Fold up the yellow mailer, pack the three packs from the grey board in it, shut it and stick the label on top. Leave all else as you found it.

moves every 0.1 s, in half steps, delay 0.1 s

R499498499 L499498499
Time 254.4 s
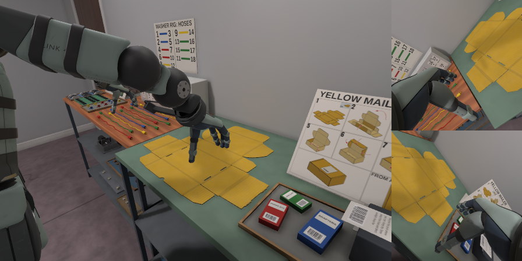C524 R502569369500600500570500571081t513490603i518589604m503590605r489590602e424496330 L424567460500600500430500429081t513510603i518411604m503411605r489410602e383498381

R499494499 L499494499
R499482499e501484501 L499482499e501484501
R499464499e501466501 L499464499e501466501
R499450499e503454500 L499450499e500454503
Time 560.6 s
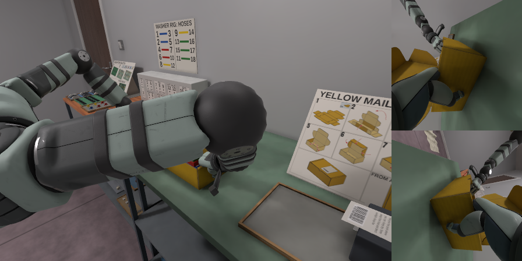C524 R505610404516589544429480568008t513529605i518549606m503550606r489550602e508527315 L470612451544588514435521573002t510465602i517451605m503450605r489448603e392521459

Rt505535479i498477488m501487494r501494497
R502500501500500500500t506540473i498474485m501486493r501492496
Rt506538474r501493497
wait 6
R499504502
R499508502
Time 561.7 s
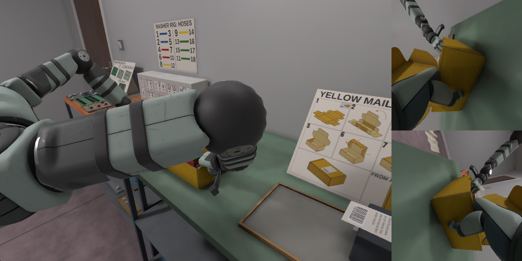C524 R505611404516589543429480567003t513532603i518547605m504548605r489550602e508527315 L470612451544588514435521573002t510465602i517451605m503450605r489448603e392521459

R501514503
R501518503
R500524500
R500528500
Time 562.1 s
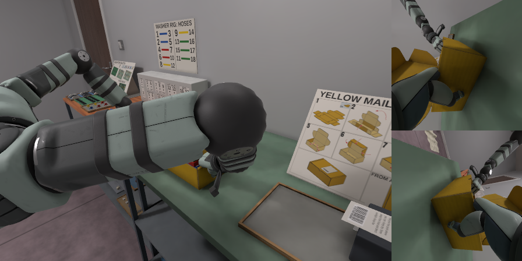C524 R505611404516588545429479567003t513532603i517547605m504548605r489549602e509528315 L470611451544588514435521573002t510465602i517451605m503450605r489448603e392521459

R502532501 L493538503
hold
hold
R502532501 L493534503t505476488i499514494m501509497r500505498
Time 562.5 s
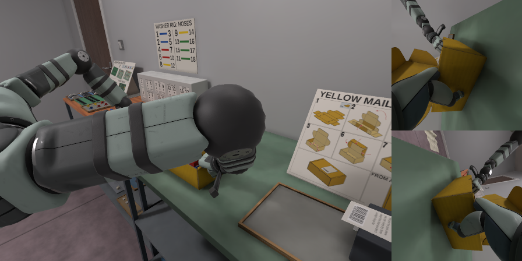C524 R505611404517588545429479567003t512532603i517547605m504548605r489549602e509528315 L470611451545588514435521573002t510465602i517451605m503450605r489448603e392521459

R502534501 L491528504t501496498i500503499m500502499r500501500
R502536501 L491520504t500501500i501500500m500499500r500499500
R500538500 L492510502i501500500
L490498501t501501500i500500499
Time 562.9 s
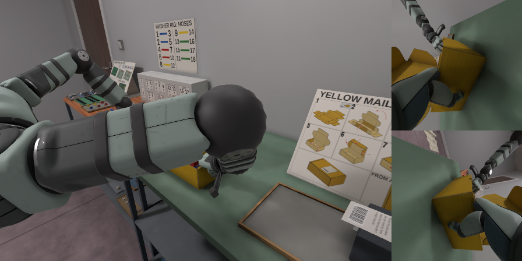C524 R505611404516588545429479567003t512532603i517547605m504548605r489549602e509528315 L469612451543589514434520573006t509467602i518449605m503447606r489446603e392521459

L491486499t501501500i500500499m500500499r500499500
L494472499t501504500i500497500m500497499r500496500
R502536497 L491460495500500500500t501510501i500492500m500493499r501493499
L487444490492494509500t502514501i500487500m500488499r501491499
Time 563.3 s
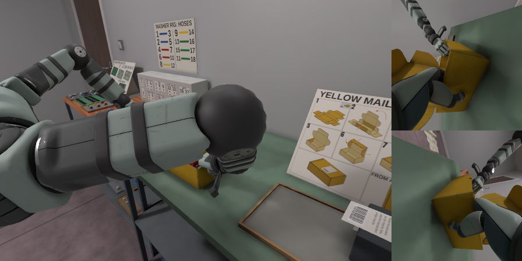C524 R505611404516588545429479567003t511532603i517547605m504548605r489550602e509528315 L467607450542589515434519573011t510470603i518446605m503445605r489443603e390517458

L485430486487486518500t502515502i500486500m500487500r500490499
L487432490481478521500t501514501i500489500m500489500r500490500
L491444495476476521500t501513501i500490501m500491501r500490500
L495458504472476516500t500512500i500490500m500491500r500489500
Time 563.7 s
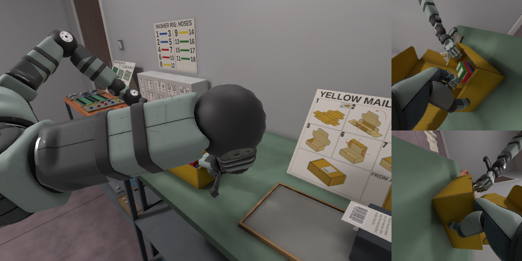C524 R505611404516588545429478567003t511532603i517547605m504548605r489550602e509528315 L464594448530595509424518563043t512487604i518431605m503431605r490431602e385505454

L497468510473474510500t500512500i500490500m500490500r500489500
L495474516473472507500t500510500i500492500m500491500r500491500
L493476519470472508500i500496500m500495500r500496500
L492478521470474508500
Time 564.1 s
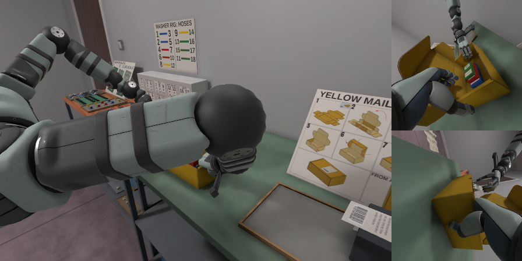C524 R505611404516588545429479567003t511532603i517547605m504548605r489550602e509528315 L462587449523597495413523543069t512500605i518419606m503420605r490419602e380502454

L489480522471474506500i500501500
L488482523471472506500
L487484525471472506500
L486486527471472506500
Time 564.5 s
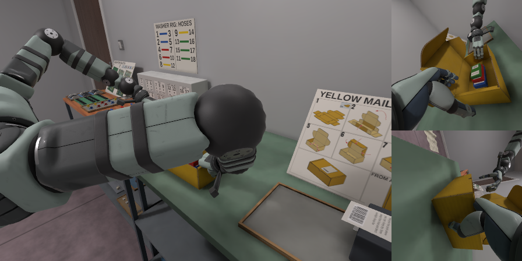C524 R505611404516588545429479567003t511532603i517547605m504548605r489550602e509528315 L459582452521595478405525520071t512502605i518419605m503419605r490419602e373503456

L486488527470474508500
L486488527470474508500
L488490528473472507500
L488492528473472507500
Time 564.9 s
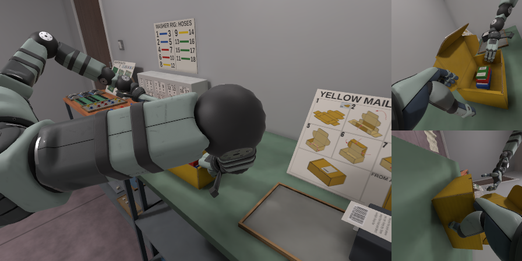C524 R505611404516588545429479567003t511532603i517547605m504548605r489550602e509528315 L456579457522590463403522496071t512502605i518419605m503419605r490419602e366505457

L488494528471474506500
L488494528470474508500
L489496526470472508500
L492498525471472506500
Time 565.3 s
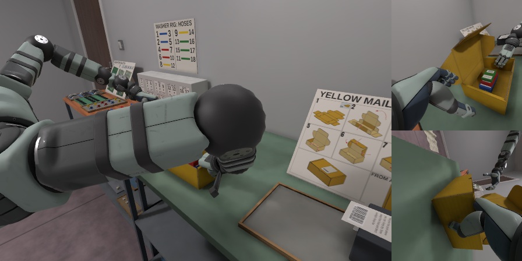C524 R505611404516588545429479567003t511532603i517547605m504548605r489550602e509528315 L453577462527582450405514473071t512502605i518419605m503419605r490419602e360508459

L495500525471472506500
L501502529471474501500
L515504537473474495500
L538506557476476490500
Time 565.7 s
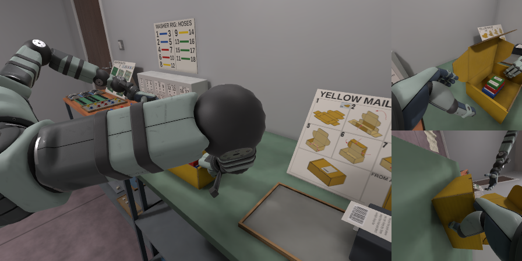C524 R505611404516588545429479567003t511532603i517547605m504548605r489550602e509528315 L453577467536571439412504453071t512502605i518419605m503419605r490419602e356511460

L562506576478476487500
L575508584477478484500
L579508579478478482500
L579508554483482485500
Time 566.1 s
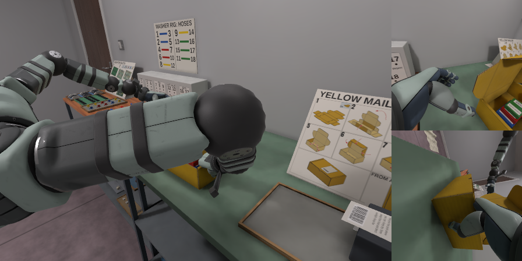C524 R505611404516588545429479567003t511532603i517547605m504548605r489550602e509528315 L465577482553556436421503438070t512502605i518419605m503419605r490419602e364521464

L577508520489488491500
L569506483496494495500
L553504462
L530502469500498500500
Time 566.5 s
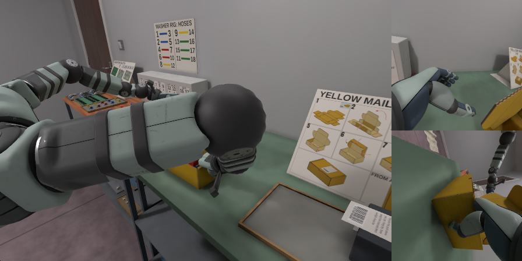C524 R505611404516588545429479567003t511532603i517547605m504548605r489550602e509528315 L480578484560548436426503433070t512502605i518419605m503419605r490419602e377530465

hold
L502502501
hold
hold
hold
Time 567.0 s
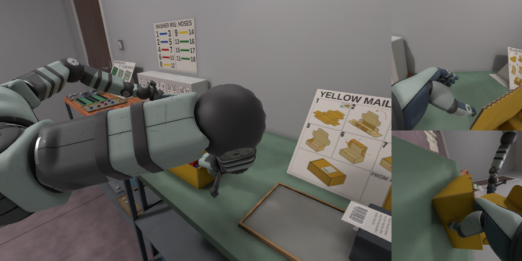C524 R505611404516588545429479567003t511532603i517547605m504548605r489550602e509528315 L482578481561548437427503432070t512502605i518419605m503419605r490419602e379529465

L491496492505498491500
L479490481512496484500
L470492473516498481500
L470496468516500481500e453506505
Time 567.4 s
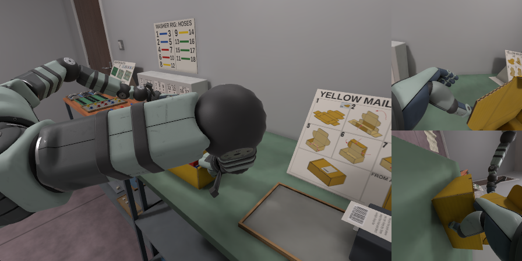C524 R505611404516588545429479567003t511532603i517547605m504548605r489550602e509528315 L480576479565547441428512431070t512502605i518419605m503419605r490419602e375528465

L472502465515500483500
L473506463514500485500
L478512459512502488500t501503499
L486514457507502492500
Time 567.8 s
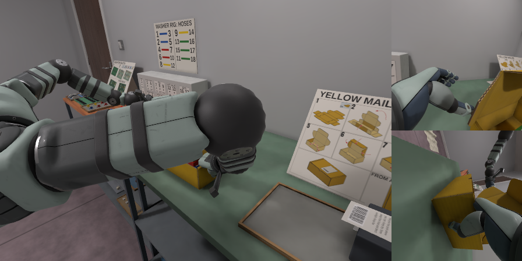C524 R505611404516588545429479567003t511532603i517547605m504548605r489550602e509528315 L473576472571545446431528433067t512499605i518419605m503419605r490419602e366529466

L499514455499500502500t500506499
L513510459489500510500t500507499
L527504463483500518500t500507499
L537498469480500523500t500507499
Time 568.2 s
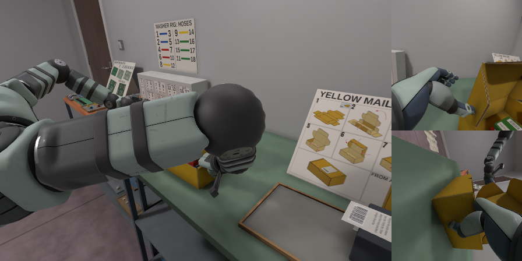C524 R505611404516588545429479567003t511532603i517547605m504548605r489550602e509528315 L474578462569546443430522432070t512501604i518419605m503419605r490419602e366528466

L542496472481500521500
L544496477485500514500
L529500487492500509500t502501500
Lt502499500
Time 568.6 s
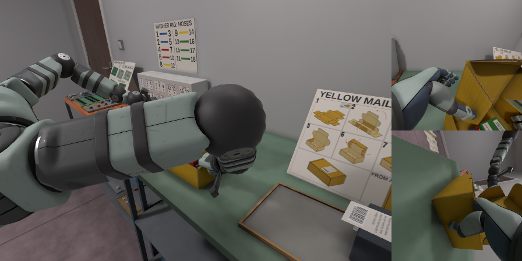C524 R505611404516588545429478567003t511532603i517547605m504548605r489550602e509528315 L481578457563547438428507431075t511506604i518419605m503419605r490419602e373524464

hold
Lt502498501
Lt502498501
Lt502495501i500501500m500502500r500502500
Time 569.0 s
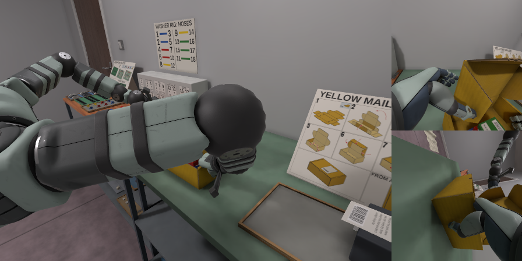C524 R505611404516588545429478567003t511532603i517547605m504548605r489550602e509528315 L481578457563547438428506431073t512505604i518419605m503419605r490419602e373523464

L507502497t501494500i500504500m500505500r500505500
L510502492i500504500m500505500
L513502489t500495500i500504500m500505500r500505500
L515502490t501494500i500504500m500505500r500505500
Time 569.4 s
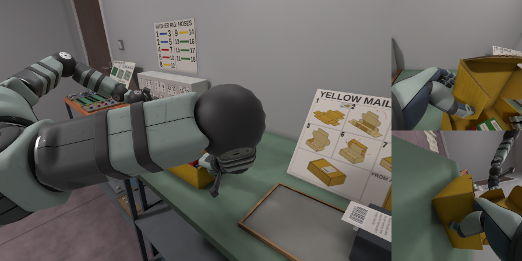C524 R505611404516588545429478567003t511532603i517547605m504548605r489550602e509528315 L482578456563547438428506431064t512500604i518423605m503423605r490423602e374523464

L516502493t501493500i500504500m500505500r500505500
L515502495i500504500m500505500r500505500
L514500497t501499500i500504500m500505500r500505500
L514500497i500504500m500505500r500505500
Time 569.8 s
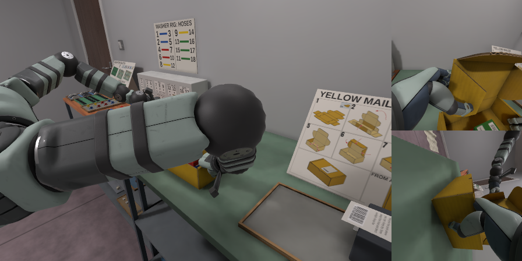C524 R505611404516588545429479567003t511532603i517547605m504548605r489550602e509528315 L485578454563547438428506431054t512495604i518428605m503429605r490429602e376523464

L514502497i500505500m500505500r500505500
L513502498i500505500m500505500r500505500
L510502499i500505500m500505500r500505500
L509502501i500505500m500505500r500505500
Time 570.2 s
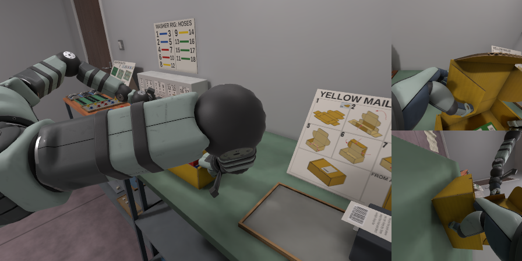C524 R505611404516588545429478567003t511532603i517547605m504548605r489550602e509528315 L487577453563547438428506431049t512496604i518434605m503436605r490436602e379523463

L508502502i500505500m500505500r500505500
L508502502i500505500m500505500r500505500
L507502504i500506500m500505500r500505500
L507502504i500506500m500505500r500505500
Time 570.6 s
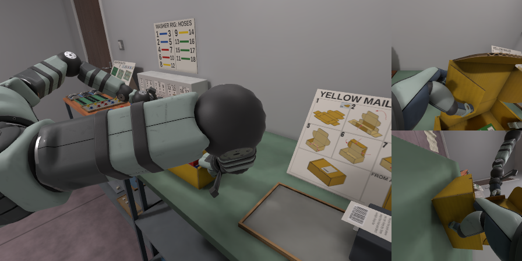C524 R505611404516588545429478567003t511532603i517547605m504548605r489550602e509528315 L488577454563547438428506431043t512497604i518440606m503442605r490442602e380523463

Li500506500m500505500r500505500
L506502501i500506500m500505500r500505500
Li500506500m500505500r500505500
Li500506500m500505500r500505500
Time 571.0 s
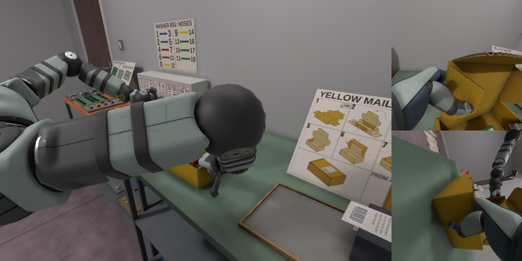C524 R505611404516588545429478567003t511532603i517547605m504548605r489550602e509528315 L488577454563547438428506431036t512496604i518447606m503448605r490448602e380523463

Li500506500m500505500r500505500
Lt500495500i500502499m500500499r500506500
L504502500t501485500i500505498m500501499r500504500
Lt502476498i499509496m500503498r500503499
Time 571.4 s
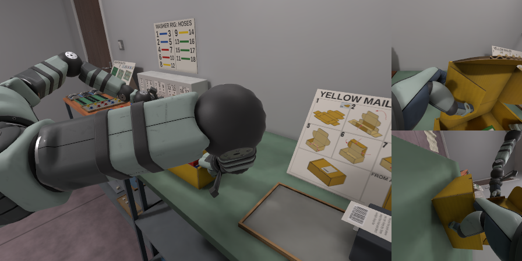C524 R505611404516588545429478567003t511532603i517547605m504548605r489550602e509528315 L489577454563547438428506431031t512494604i518451605m503451605r489453603e380523463

Lt502472496i499512495m500506498r501505498
Lt501481497i499512495r501506497
Lt501484496i499516495m501509498r501506497
Lt500492498i499513497r500504498
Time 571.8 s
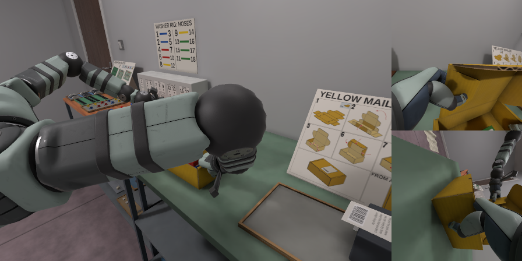C524 R505611404516588545429478567003t511532603i517547605m504548605r489550602e509528315 L489578454563547438428506431005t513475603i517458603m503456603r490457601e381523463

L501500503t500493498i499511497m500506500
Lt500490498i497510496m500505500
Lt500486496i496510495m500506499r500501500
hold
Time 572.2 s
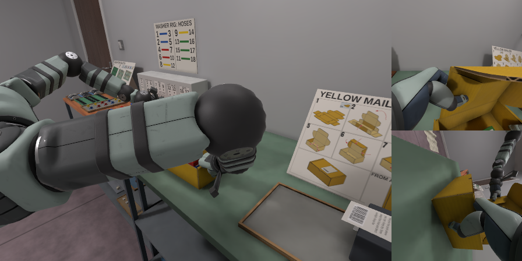C524 R505611404516588545429479567003t511532603i517547605m504548605r489550602e509528315 L489577454563547438428506431004t512478604i516461604m504461604r490460600e381523463

Lt501493499i500506498m500503499
L499502502t501500500i498500500m500499500r500500499
L492502505t500501500i498499500r500499500
L483502509i500498500m500498499r500498500
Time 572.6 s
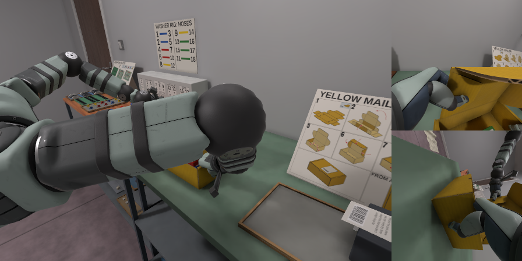C524 R505611404516588545429478567003t511532603i517547605m504548605r489550602e509528315 L488577454563547438428506431007t513480604i516461604m503460605r490459600e380523463

L472502516t500500499i500497500
L464502521t500500499i500495501m500499499r500498500
L458502531t500503499i499493499m500495499r500494500
L452502541t500506500i500484499m500487500r500488501
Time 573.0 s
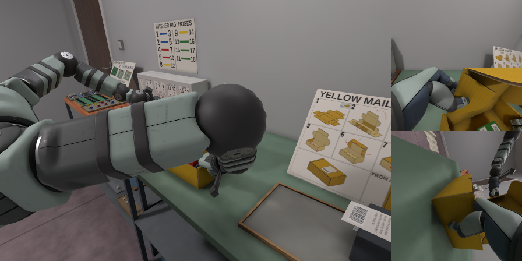C524 R505611404516588545429479567003t511532603i517547605m504548605r489550602e509528315 L483577457563547438428506431012t512482604i516458605m503457605r490456601e376523464

L457494542495500504500t500509500i501477496m500483499r500485501
L475480530490500513500t500509501i502473497m501480501r500484501
L494454515485502521500t500510501i501484501m500484501r500487501
L504420505483502529500t500508501i501492503m500489501r500487501
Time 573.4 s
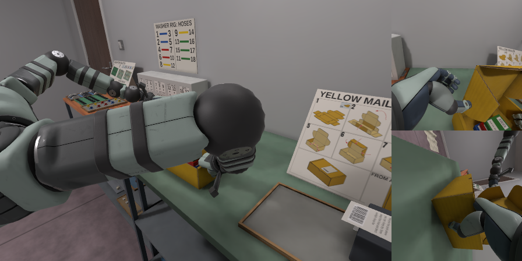C524 R505611404516588545429479567003t511532603i517547605m504548605r489550602e509528315 L475573464559548435428496431048t512493604i517430603m504435605r490437602e367519463

L505404503481500533500i500499502
L504410500480500534500t500501500
L511438493482502526500t500498500i500501500
L526472480489502514500t500497500
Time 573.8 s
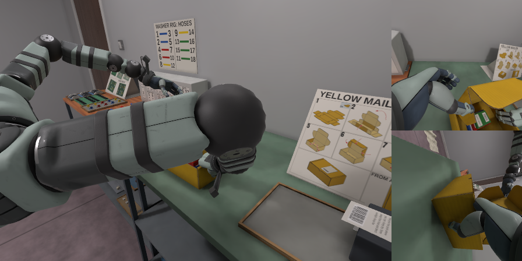C524 R505611404516588545429479567003t511532603i517547605m504548605r489550602e509528315 L475556464549550429431473433055t512497605i517429605m503430605r490429602e368508459

R502538497 L542498460t500497500e535494493
L562504439t500497500e547496491
L558504441t500497500e546494490
L533504468e527496493
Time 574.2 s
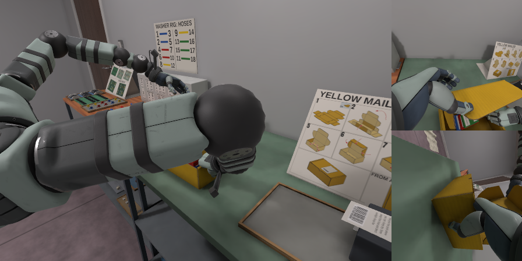C524 R505611404516588545429479567003t511532603i517547605m504548605r489550602e509528315 L484554454546550427431469435052t512494605i517429605m503430605r490429602e376505457

L510504494e505500499
hold
hold
R501534494t503521490i499486494m500493497r501497499
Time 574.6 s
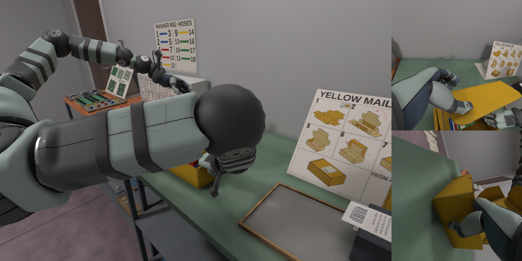C524 R505611404516588545429479567003t511532603i517547605m504548605r489550602e509528315 L486555452547550427431469435050t512493605i517429605m503430605r490429602e379505456

R501532494t500501500i500499500m500499500r500499500
R502528492t500499500i501500500m500501500r500501500
R501520491i501501500 L500500500
R502512489t501500499m500501499r500501500
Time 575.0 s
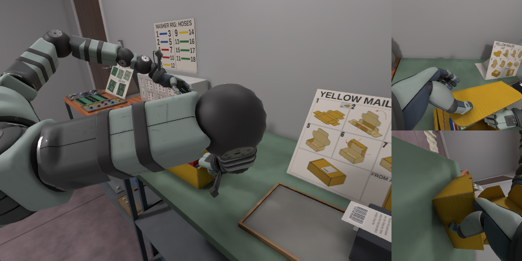C524 R505612404515588544429479567007t510530603i517549606m504550605r489551602e509528315 L487555452547550427431469435050t512493605i517429605m503430605r490429602e379505456

R500506488t501500500i500501500r500501500
R497498489t501495500i500504500m500504500r500505500
R497490489t501490501i500509499m500509500r500509499
R494478490t501488501i500513499m500512500r500510500
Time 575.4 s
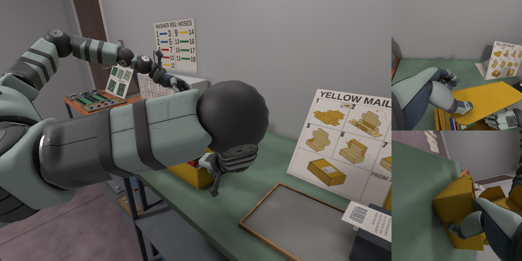C524 R505611403516589543429480568016t511526603i517553605m504554605r489556602e508526314 L487555452547550427431469435050t512493605i517429605m503430605r490429602e378504456

R492470493t501488501i500517498m500512500r500511500
R491464495499500502500t501489501i500512500m499510501r500509500
R491460495496504507500i500505500m499505500
R492450493492508518500i500500501r500502500
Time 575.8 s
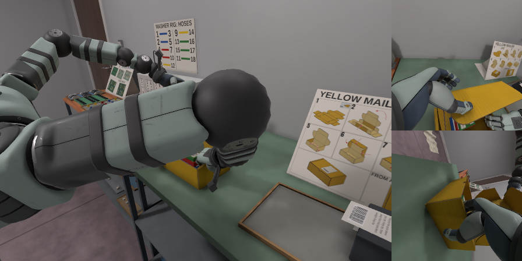C524 R504604401515590542430479569043t513512605i517569605m503567605r489568602e507522310 L487555452547550427431469435050t512493605i517429605m503430605r490429602e378504456

R493444491488512528500
R494452490485512533500
R499468490490510533500
R506488485500506535500
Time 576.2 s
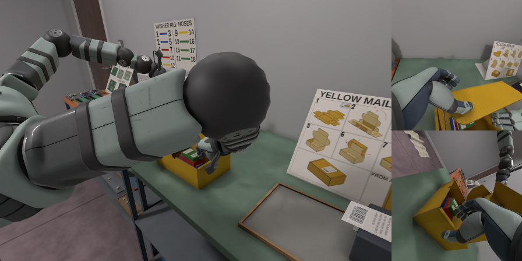C524 R502594399498594534441471576044t513511605i517568605m503567605r489568602e506519307 L487555452547550427431469435050t512493605i517429605m503430605r490429602e378504456

R517504480512504535500
R523514474516502535500
R520516475516502533500
R510520483512502523500
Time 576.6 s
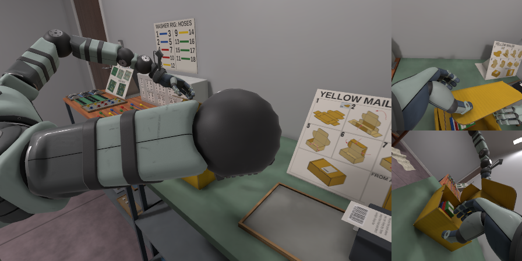C524 R505596396478589541451454574044t513511605i517568605m503567605r489568602e508527303 L487555452547550427431469435050t512493605i517429605m503430605r490429602e379504456

R502522492
R498516499502500504500
R497506501
hold
